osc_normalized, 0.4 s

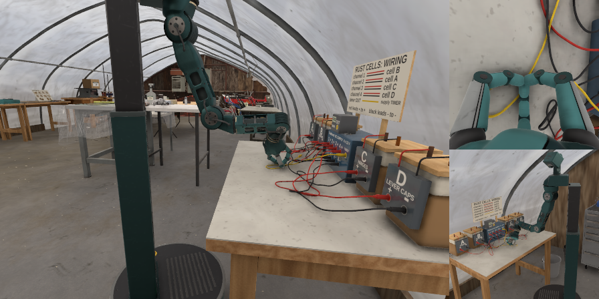R 516 -86 7, 53 12 -84, 47 -86 18, 0, tips 0 -8 136, 7 4 137, -7 4 136. Base. Camera -56 -926 327, 31 92 -25, 95 -32 2

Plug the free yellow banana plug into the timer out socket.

[-0.269, -0.055, -0.002, -0.001, 0.005, -0.096, 1.00, 0.000, 0.032, -0.022, -0.043, -0.025, -0.033, 0.038, -0.022, -0.031, 0.000, 0.000, 0.000]
